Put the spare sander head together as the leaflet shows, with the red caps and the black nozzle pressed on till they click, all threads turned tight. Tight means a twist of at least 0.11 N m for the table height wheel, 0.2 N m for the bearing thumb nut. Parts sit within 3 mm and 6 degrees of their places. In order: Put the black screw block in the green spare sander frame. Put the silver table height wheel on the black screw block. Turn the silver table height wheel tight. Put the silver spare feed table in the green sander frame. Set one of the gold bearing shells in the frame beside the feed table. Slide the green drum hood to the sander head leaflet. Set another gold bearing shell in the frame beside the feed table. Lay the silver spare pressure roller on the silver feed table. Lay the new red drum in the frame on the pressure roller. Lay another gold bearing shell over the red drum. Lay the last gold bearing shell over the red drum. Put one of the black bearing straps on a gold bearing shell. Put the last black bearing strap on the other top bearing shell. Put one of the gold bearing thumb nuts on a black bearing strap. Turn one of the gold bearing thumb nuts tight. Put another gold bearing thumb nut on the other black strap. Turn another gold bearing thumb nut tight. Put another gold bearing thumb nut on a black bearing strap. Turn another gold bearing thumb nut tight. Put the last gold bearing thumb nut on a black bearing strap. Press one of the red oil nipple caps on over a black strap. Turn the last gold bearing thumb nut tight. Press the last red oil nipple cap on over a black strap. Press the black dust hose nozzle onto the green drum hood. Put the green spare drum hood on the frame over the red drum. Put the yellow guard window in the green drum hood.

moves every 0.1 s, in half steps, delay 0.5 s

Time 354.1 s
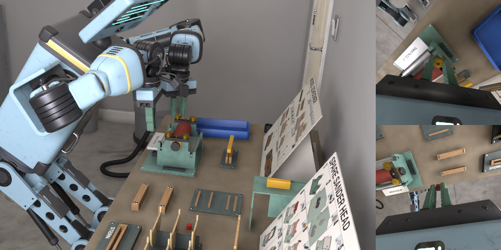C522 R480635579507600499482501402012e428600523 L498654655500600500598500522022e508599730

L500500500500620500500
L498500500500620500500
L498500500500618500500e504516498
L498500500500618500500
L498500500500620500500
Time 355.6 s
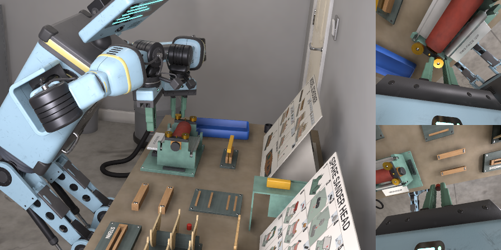C522 R480635579507600499482501402012e428599523 L498654655500600500400500492022e511614728

L500500500500500500510
hold
hold
L500500500500492500500
L500500500500450500500e498486500
L500500500500406502500
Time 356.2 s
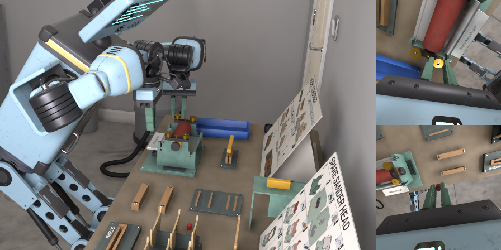C522 R480635579507600499482501402012e428599523 L498654655500600500400500497034e511614728

L500498500500386502500
L500500500500382500500
L500500500500380500500e498478504
L498500500500380500500
L500498500502382500500
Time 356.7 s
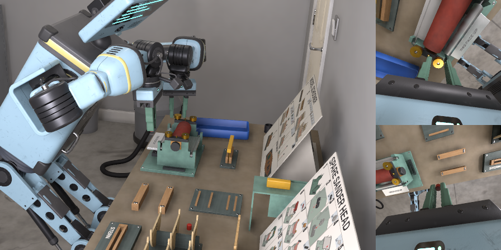C522 R480635579507600499482501402012e428599523 L498654655500600500408500461032e510612729

L500498500500382502500
L500502500500382500500
L500500500500382500500e496480504
L500500500500382500500
L500500500500382500500e494474502
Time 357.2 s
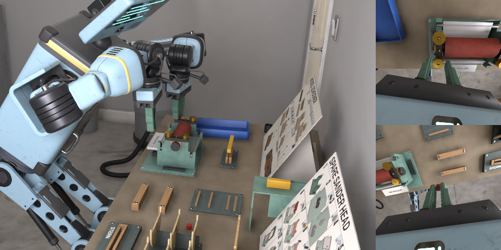C522 R480635579507600499482501402012e428600523 L498654655500600500483500401032e510607729

L500502500500382500500
L500498500500382500500
L500500500500382500500
L500500500500380500500e494478502
L500500500500380500500
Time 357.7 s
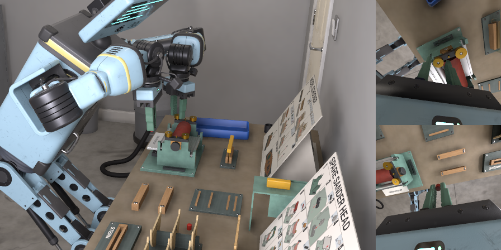C522 R480635579507600499482501402012e428599523 L498654655500600500581500442032e509602730

L500500500500382500500e492474501
L500500500500382500500
L500500500500382500500e490472499
L500500500500382502500
L500500500500382500500
